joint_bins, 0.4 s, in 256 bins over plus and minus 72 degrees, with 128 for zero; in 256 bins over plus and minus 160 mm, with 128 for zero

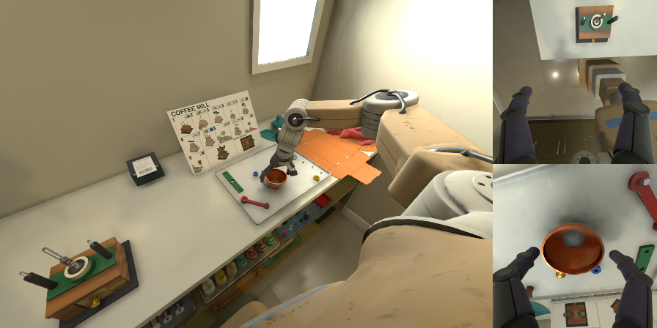R joints 88 59 -102 87 -67 -9 43, 436 -452 60, 19 -5 -98, 26 97 0, 106, tips 0 -61 146, 0 61 146. L joints 170 22 -143 100 -77 65 -130, 317 297 438, 0 0 -100, 0 -100 0, 126, tips 0 75 146, 0 -74 147. Torso joints 517. Base. Head -36 42. Camera 88 -50 593, 60 -43 -67, -58 -81 0

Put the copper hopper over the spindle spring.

128 128 128 128 128 128 128 177 128 135 129 128 122 128 128 128 128 128 128 128 128 255 128 128 128 128 128 128 128 128 128 128 128 128
